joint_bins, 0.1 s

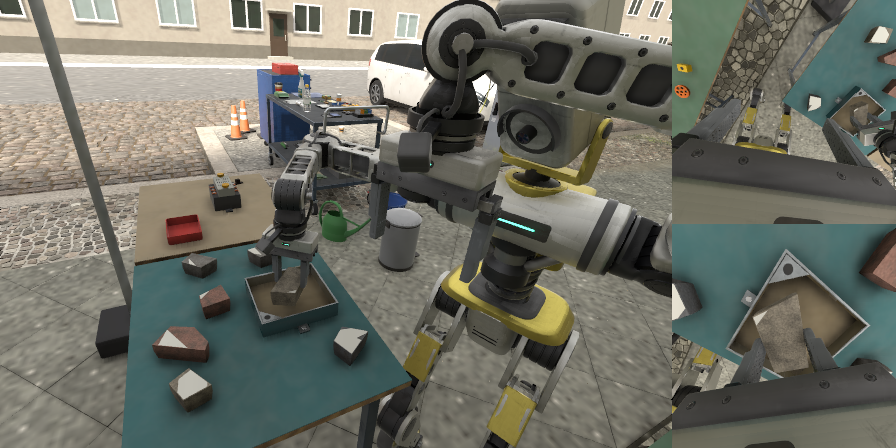R joints 95 89 -97 127 -91 89 10, 318 -359 94, 1 0 -100, 46 -89 1, 51. L joints 138 2 -106 67 139 -98 61, 403 -27 373, 0 0 -100, 0 -100 0, 110. Torso joints 355. Base. Camera 721 123 582, -66 -58 -48, -68 73 5

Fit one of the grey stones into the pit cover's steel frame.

126 142 130 132 127 129 154 95 128 128 128 128 128 128 128 255 128 128 128 128
